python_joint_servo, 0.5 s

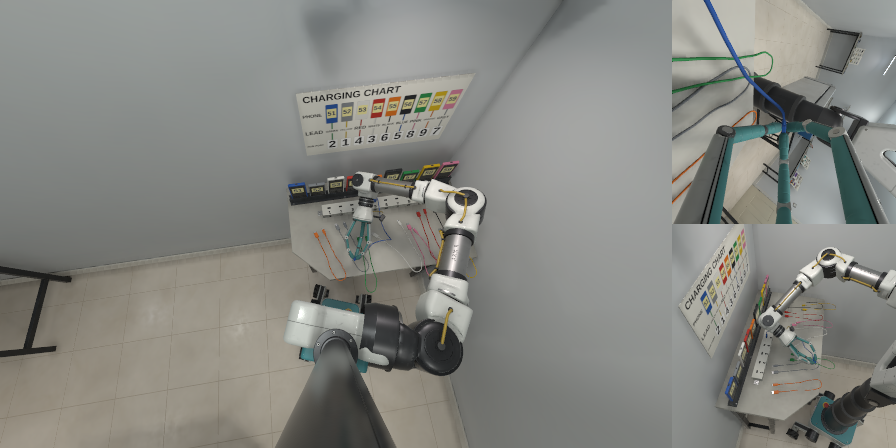R joints 86 18 -113 90 145 -92 -108, 286 -20 118, -89 1 -45, -44 18 88, 6, tips 0 -9 199, 8 5 199, -9 5 199. Torso joints 449. Base. Camera 36 7 1098, 35 7 -93, 20 -98 0
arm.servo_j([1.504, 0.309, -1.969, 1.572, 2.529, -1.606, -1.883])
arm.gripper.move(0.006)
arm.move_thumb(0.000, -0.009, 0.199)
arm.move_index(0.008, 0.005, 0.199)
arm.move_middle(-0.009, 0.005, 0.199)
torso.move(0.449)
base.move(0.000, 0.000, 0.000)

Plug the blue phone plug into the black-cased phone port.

arm.servo_j([1.464, 0.459, -1.999, 1.520, 2.474, -1.657, -1.968])
arm.gripper.move(0.000)
arm.move_thumb(0.000, -0.005, 0.198)
arm.move_index(0.003, 0.002, 0.197)
arm.move_middle(-0.004, 0.001, 0.197)
